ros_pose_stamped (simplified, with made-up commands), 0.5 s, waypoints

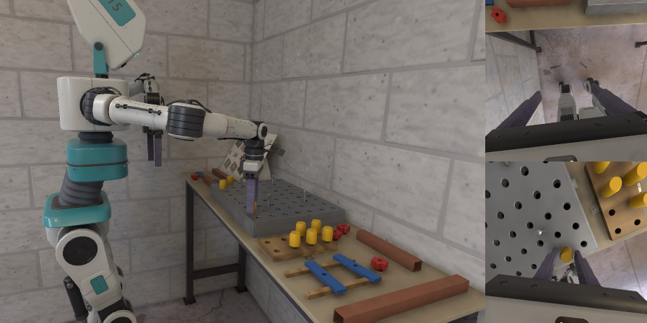R 484 -378 73, 0 0 -100, -64 -77 0, 43. L 269 100 157, 0 0 -100, 0 -100 0, 128. Base. Camera -25 -1230 424, 47 86 -19, 88 -47 3
right_pose: {position: {x: 0.4839, y: -0.3779, z: 0.0733}, orientation: {x: -0.940, y: 0.341, z: 0.001, w: 0.001}}
right_gripper: {position: 0.0430}
left_pose: {position: {x: 0.2687, y: 0.1003, z: 0.1567}, orientation: {x: 1.000, y: 0.001, z: -0.001, w: 0.000}}
left_gripper: {position: 0.1280}
base: {forward: 0.0000, left: 0.0000, turn_left: 0.000}

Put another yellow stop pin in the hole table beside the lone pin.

right_pose: {position: {x: 0.4848, y: -0.3916, z: 0.1309}, orientation: {x: -0.940, y: 0.341, z: 0.001, w: 0.001}}
left_pose: {position: {x: 0.2688, y: 0.1003, z: 0.1569}, orientation: {x: 1.000, y: 0.001, z: 0.000, w: 0.001}}
